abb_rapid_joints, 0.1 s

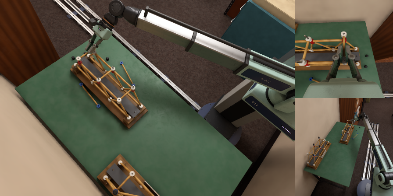R joints 66 94 236 236 51 -72 108, 612 -853 226, 81 -1 -58, -1 -100 1, 7. Torso joints 627. Base. Camera 899 -334 1012, -35 -17 -92, -68 72 12
MoveAbsJ [66.1,93.8,236.0,236.0,50.8,-72.4,107.7], vmax, fine, tool0;
g_MoveTo 6.6;
Set_torso [627.1];
Set_base [0.0,0.0,0.0];

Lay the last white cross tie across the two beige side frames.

MoveAbsJ [66.1,93.3,235.8,235.8,50.9,-72.2,107.3], vmax, fine, tool0;
g_MoveTo 0.0;
Set_base [0.0,-0.2,0.0];
